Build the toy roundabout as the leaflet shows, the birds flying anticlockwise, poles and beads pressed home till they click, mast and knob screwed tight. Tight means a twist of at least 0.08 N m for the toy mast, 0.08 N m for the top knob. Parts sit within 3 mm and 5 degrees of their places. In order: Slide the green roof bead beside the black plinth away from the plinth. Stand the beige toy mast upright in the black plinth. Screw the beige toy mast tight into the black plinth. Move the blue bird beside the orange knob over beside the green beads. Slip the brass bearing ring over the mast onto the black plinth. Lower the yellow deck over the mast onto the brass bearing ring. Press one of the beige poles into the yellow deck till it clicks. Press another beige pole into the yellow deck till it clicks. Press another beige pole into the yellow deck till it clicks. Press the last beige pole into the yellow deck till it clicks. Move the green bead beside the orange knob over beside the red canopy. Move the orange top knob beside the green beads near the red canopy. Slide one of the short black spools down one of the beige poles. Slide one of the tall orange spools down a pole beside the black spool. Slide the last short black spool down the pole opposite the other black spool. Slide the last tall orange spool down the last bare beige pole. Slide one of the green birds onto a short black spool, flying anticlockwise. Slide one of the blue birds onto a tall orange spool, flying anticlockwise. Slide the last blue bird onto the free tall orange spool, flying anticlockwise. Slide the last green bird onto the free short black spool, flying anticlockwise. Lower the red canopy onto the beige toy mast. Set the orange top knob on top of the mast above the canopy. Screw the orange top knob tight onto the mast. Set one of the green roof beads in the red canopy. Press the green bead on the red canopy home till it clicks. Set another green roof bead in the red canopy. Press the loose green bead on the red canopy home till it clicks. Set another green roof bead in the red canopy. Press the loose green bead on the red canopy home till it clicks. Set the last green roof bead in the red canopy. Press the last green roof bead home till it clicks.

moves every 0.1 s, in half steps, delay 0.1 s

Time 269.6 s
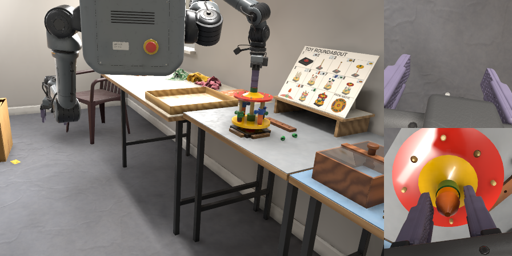C519 R573571612500600500499500600040e512463635 L334638662487597520599511508094e384593572

R500500500500462500500
R500500500500490500500
hold
R500500500500500500460
hold
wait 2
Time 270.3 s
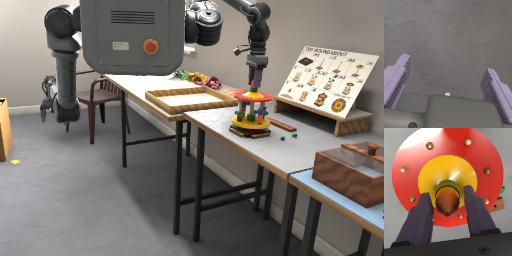C519 R573571612500600500472500596040e512464635 L334638662487597520599511508094e384593572

hold
hold
hold
hold
R500500500500524500500
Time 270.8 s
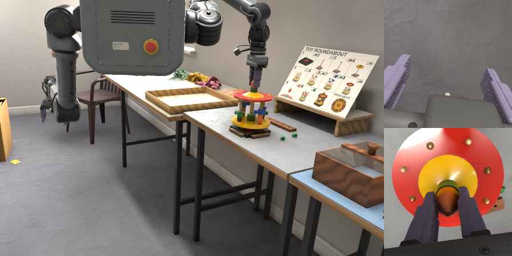C519 R573571612500600500472500596028e512464635 L334638662487597520599511508094e384593572

R500500500500568500500
R500500500500598500500e504488491
R498500501500606500500
R498500501500606500500
R500500500500606500500e507488492
